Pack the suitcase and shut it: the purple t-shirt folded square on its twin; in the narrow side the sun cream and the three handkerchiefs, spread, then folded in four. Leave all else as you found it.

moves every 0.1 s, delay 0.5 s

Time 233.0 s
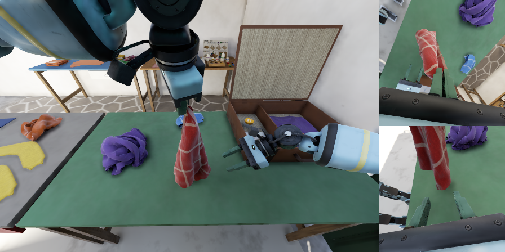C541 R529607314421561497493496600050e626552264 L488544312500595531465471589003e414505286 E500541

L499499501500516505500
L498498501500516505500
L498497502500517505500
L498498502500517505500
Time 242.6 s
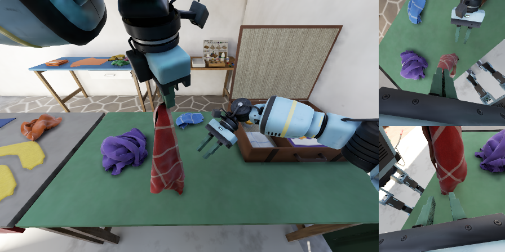C541 R505599317434561457446501584030e597553290 L482538310500595531551527418003e409506285 E500541

R488506491
R489504492e496498502
R490503493
R490503493
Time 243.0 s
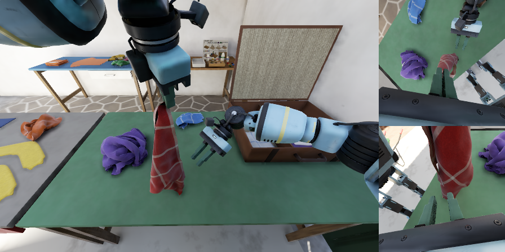C541 R500604312434561457446500584024e596555290 L482538310500595531551527418003e409506285 E500541

R490504493
R490503494
R491503495
R492502495
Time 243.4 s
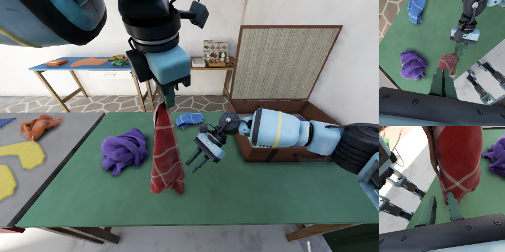C541 R494607308434561457446501584024e594556291 L482538310500595531551527418003e409506285 E500541

R494501496
R495501498
hold
hold
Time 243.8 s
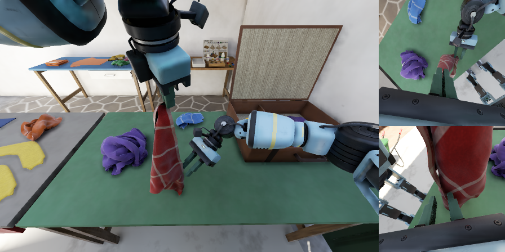C541 R490608305434561457446500584024e592556292 L482538310500595531551527418003e409506285 E500541

hold
hold
hold
hold
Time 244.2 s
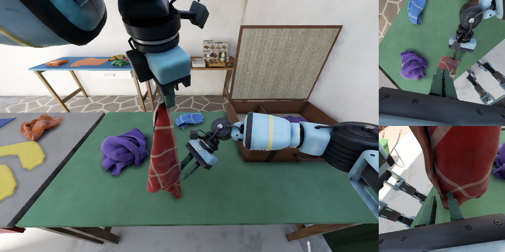C541 R487609303434561457446500584024e590557293 L482538310500595531551527418003e409506285 E500541

hold
hold
hold
hold
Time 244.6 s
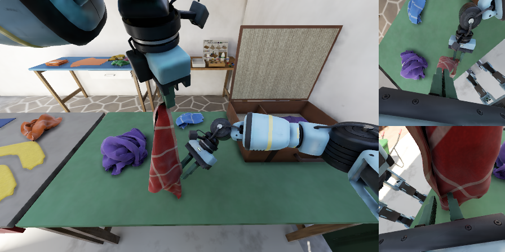C541 R487609303434561457446500584024e590557293 L482538310500595531551527418003e409506285 E500541

hold
hold
hold
hold
hold
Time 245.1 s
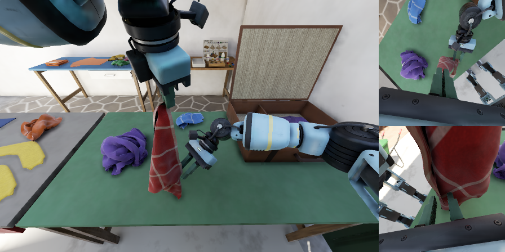C541 R487609304434561457446500584024e590557293 L482538310500595531551527418003e409506285 E500541

R497500498500500500497
R494500496500500500487
R495500496
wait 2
R500500500500500500495
R500500500500500500495
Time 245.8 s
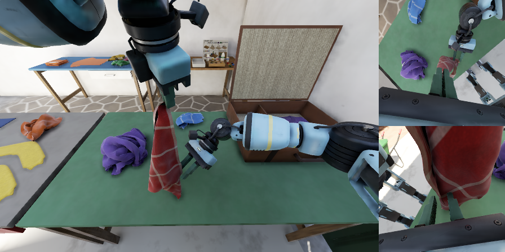C541 R486609303434561457446500584023e589557293 L482538310500595531551527418003e409506285 E500541

R500500500500500500495
hold
hold
hold
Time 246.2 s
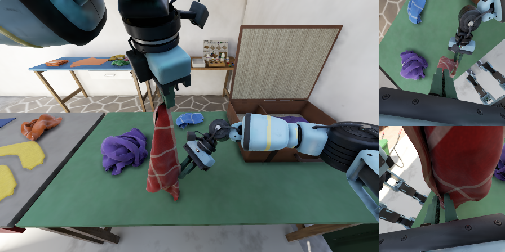C541 R485609302434561457446500584011e589557293 L482538310500595531551527418003e409506285 E500541

hold
hold
R500499500
hold
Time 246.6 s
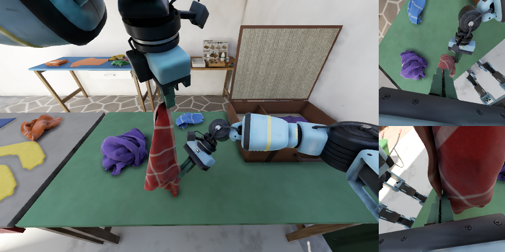C541 R485609302434561457446500584002e589557293 L482538310500595531551527418003e409506285 E500541

hold
hold
R506498504
R512496508
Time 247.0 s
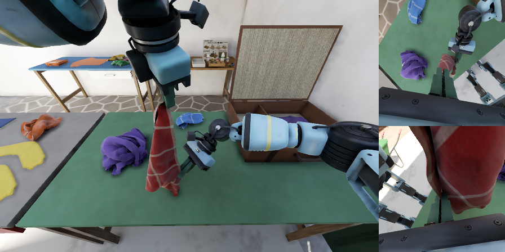C541 R485609302434561457446500584002e589557293 L482538310500595531551527418003e409506285 E500541

R517494511
R519494513
R518494511
R514495508
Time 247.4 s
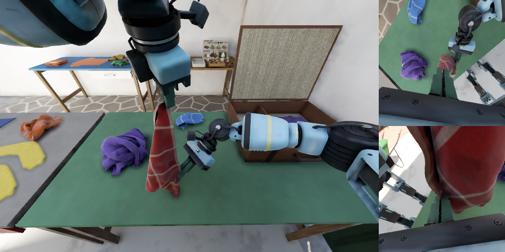C541 R485609302434561457446500584002e589557293 L482538310500595531551527418003e409506285 E500541

R507497505
hold
hold
hold
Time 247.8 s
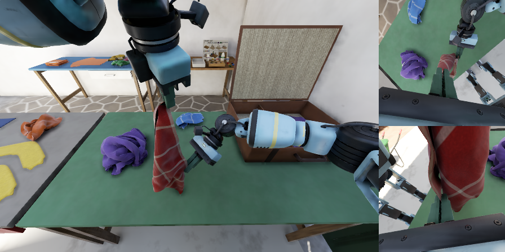C541 R492607307434561457446500584002e593556292 L482538310500595531551527418003e409506285 E500541

hold
hold
hold
hold
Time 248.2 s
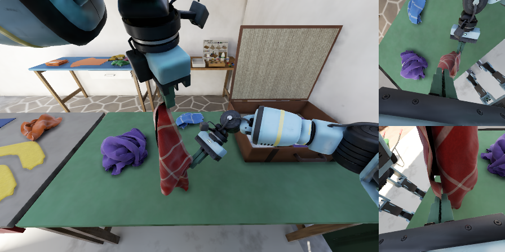C541 R496605309434561457446500584002e595556291 L482538310500595531551527418003e409506285 E500541

hold
hold
hold
hold
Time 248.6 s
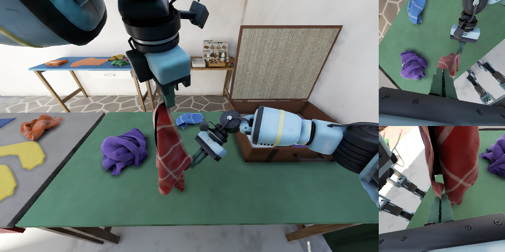C541 R496605309434561457446500584002e595556291 L482538310500595531551527418003e409506285 E500541

hold
hold
hold
hold
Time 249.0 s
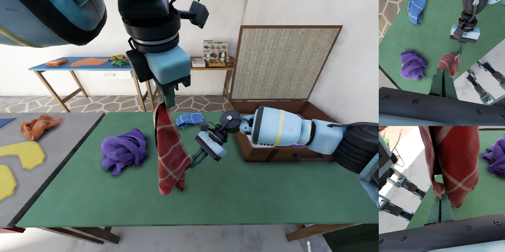C541 R496605309434561457446500584002e595556291 L482538310500595531551527418003e409506285 E500541

hold
hold
hold
hold
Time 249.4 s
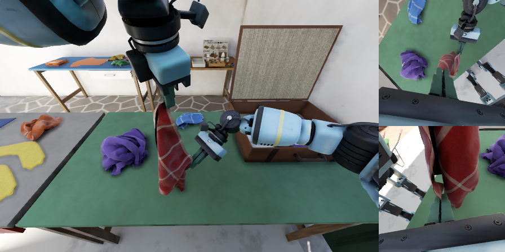C541 R496605309434561457446501584002e595556291 L482538310500595531551527418003e409506285 E500541

R503498500501502497500 L499501500500493498500
R506495501501503494500e504483500 L497501500499485496500
R508493501501504493500 L496501499499483495500
R508492500502504493500 L496502499499483496500
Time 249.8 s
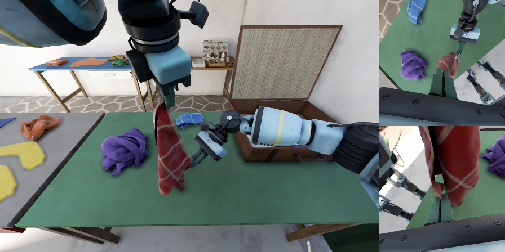C541 R496605309434561457446500584002e595556291 L482538310500595531551527418003e409506285 E500541

R509491501502503493500 L496502499498483496500
R510490501501503493500 L495502499498483496500
R511490501501503493500 L494503500499482495500e493497496
R511489501502503492500 L494503499499482495500
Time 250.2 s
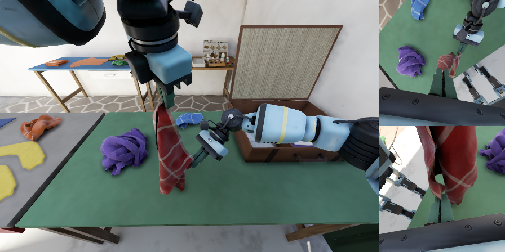C541 R497604309436566460449502586002e595552291 L481538310499595530563524426003e409506285 E500541

R511488500502504492500 L494503498499483496500
R511489500502504493500 L494504498498484496500
R511487501502503493500 L494504499498483496500
R511487501501503493500 L493504499499483496500
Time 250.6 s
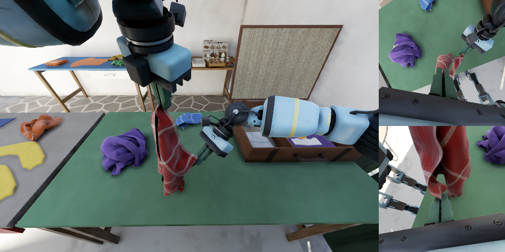C541 R501600309441573465454505588002e598545290 L479539310498596527581517444003e407506285 E500541

R510488501501504493500 L492504498499483495500
R509488500501504493500 L493504498498483495500e490499495
R508487500502503493500 L494504498498483496500
R508488500502503493500 L493503498499483496500
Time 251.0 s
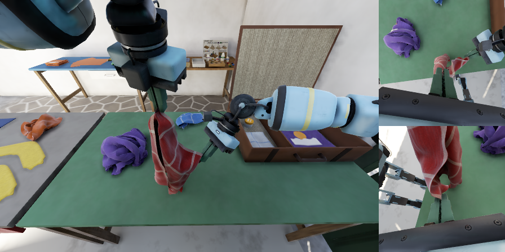C541 R506595310448580471460507591002e600537288 L477541309498597525594510467003e405506284 E500541

R507488500502504493500 L493504498499483496500
R505489500501504493500 L493504498499483496500
R504489500501503493500 L494504498498483496500
R503490499502503494500e496484497 L494505498498483497500
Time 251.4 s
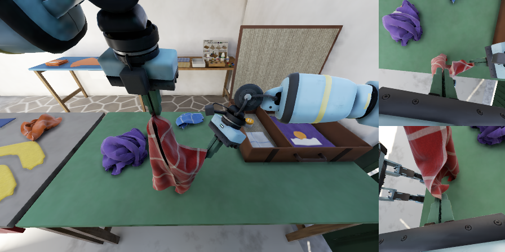C541 R511589310455586475466509593002e601530286 L474543308499597523600503493003e401506282 E500541

R503489498502503495500e497484495 L493506498498482499500
R504488498502503496500 L493506498498482499500
R504490497502503495500 L492507497498483498500
R503488497502503495500 L492506496498483498500e494498495
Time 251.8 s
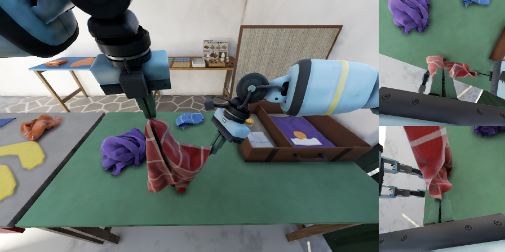C541 R513584310463591480472510595002e600523284 L471544307499598521598497519003e398506281 E500541

R502488496501503495500 L492508496498483499500e494497495
R503488495501503495500 L492507497498482499500
R503488495502503495500 L492507497498482498500
R503489494502503495500 L492509496498483498500
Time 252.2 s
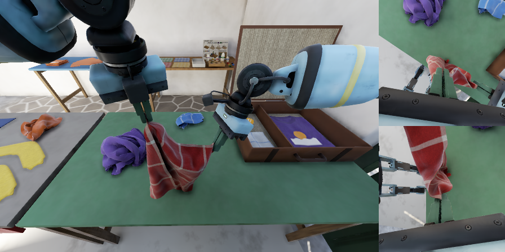C541 R515579310469594484477509597002e599517283 L468547307497598517589495544003e396506280 E500541

R502488494502503495500 L492509496498483498500
R502488494502503495500 L492508496498482498500
R502489495502503495500 L492508496498483499500
R502490495502503495500 L492508496498483499500e494499495
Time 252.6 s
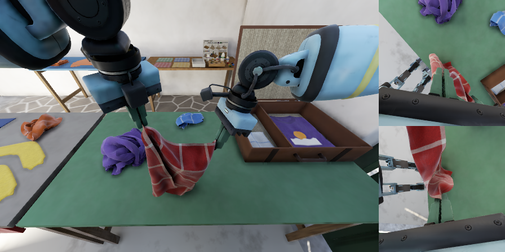C541 R516574308475596487481508598002e598511281 L465550305496599514576494564003e394506278 E500541

R502490494502503495500 L492508496498482498500
R502490494502503495500 L493506496498482498500
R501491495502503495500 L494507497498483498500
R501493495501503495500 L494507497498483498500
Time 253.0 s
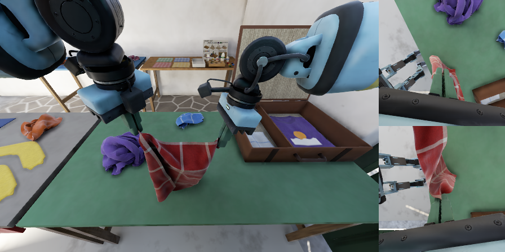C541 R517569305483598492487506599002e597506278 L461554303496599509554494584003e390508277 E500541

R501493496501503495500 L495506497498483498500
R501494496502503496500 L496505498498483498500e494499495
R501495496502503496500e496496499 L496504498498482499500
R500496497502503495500e495499502 L497503498498483499500
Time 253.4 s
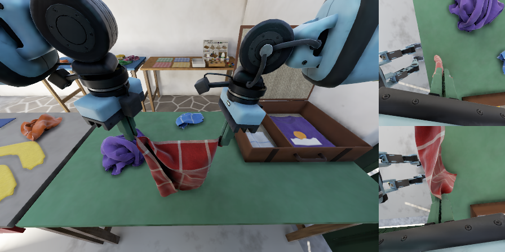C541 R518564303490599496492503600002e595501276 L458557301497600505529496596003e387508275 E500541

R500498499 L498502499498490499500
L499500500
hold
hold
